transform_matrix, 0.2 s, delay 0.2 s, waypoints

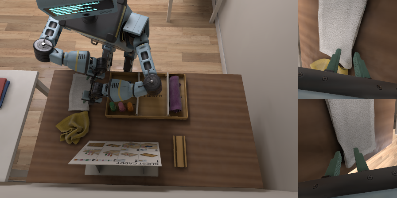R 339 13 38, 18 -51 -84, 29 -79 55, 31. L 495 74 36, 19 -49 -85, -30 80 -53, 31. Base. Camera 779 596 1157, -37 -13 -92, -37 93 1
right matrix: 0.938 0.294 0.184 0.339 0.347 -0.785 -0.513 0.013 -0.006 0.545 -0.838 0.038; gripper: 0.031
left matrix: -0.936 -0.299 0.188 0.495 -0.353 0.796 -0.492 0.074 -0.002 -0.527 -0.850 0.036; gripper: 0.031
base: 0.000 0.000 0.000

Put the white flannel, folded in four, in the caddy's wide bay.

right matrix: 0.907 0.385 0.173 0.340 0.421 -0.799 -0.430 0.015 -0.027 0.462 -0.886 0.067; gripper: 0.058
left matrix: -0.904 -0.394 0.168 0.489 -0.427 0.800 -0.422 0.087 0.032 -0.454 -0.891 0.066; gripper: 0.058
